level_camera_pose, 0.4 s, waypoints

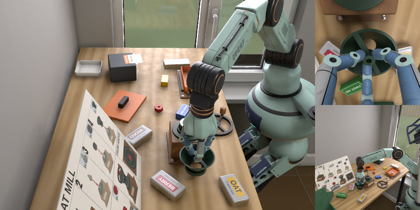R 131 695 714, 0 100 0, 88 0 -48, 15, tips 0 -13 146, 15 9 147, -15 8 148. Base. Camera 792, 2 59 81, 100 -3 0
R533674429500600500588500452015t500500500i500500500m500500500 B500500500

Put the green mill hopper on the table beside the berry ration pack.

R533683429500600501588500453001t500506498i491496496m511495495
